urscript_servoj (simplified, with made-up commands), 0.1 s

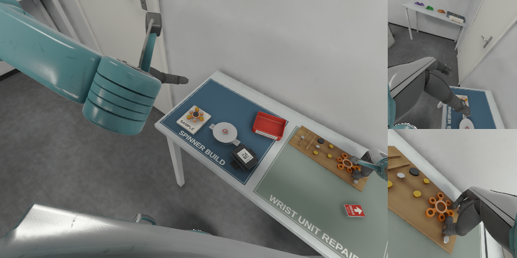R joints 7 45 -11 85 18 -53 47, 453 -493 7, 0 0 -100, 85 -53 0, 13, tips 17 26 106, 18 66 107, 6 43 74. L joints 99 34 -98 144 -132 115 24, 420 143 336, 72 -36 -59, -23 -93 29, 96, tips 15 12 123, 21 -106 124, 4 -106 125. Torso joints 382. Base. Camera 114 12 626, 54 10 -83, 18 -98 0
right: servoj([0.1169, 0.7783, -0.1883, 1.4836, 0.3169, -0.9330, 0.8216])
right: rq_move(220)
right: set_thumb([0.017, 0.026, 0.106])
right: set_index([0.018, 0.066, 0.107])
right: set_middle([0.006, 0.043, 0.074])
left: servoj([1.7346, 0.5916, -1.7097, 2.5130, -2.2970, 2.0077, 0.4216])
left: rq_move(0)
left: set_thumb([0.015, 0.012, 0.123])
left: set_index([0.021, -0.106, 0.124])
left: set_middle([0.004, -0.106, 0.125])
set_torso([0.382])
set_base([0.000, 0.000, 0.0000])

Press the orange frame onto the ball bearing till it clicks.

right: servoj([0.1176, 0.7728, -0.1878, 1.4773, 0.3157, -0.9278, 0.8236])
right: rq_move(229)
right: set_thumb([0.017, 0.028, 0.106])
right: set_index([0.018, 0.061, 0.107])
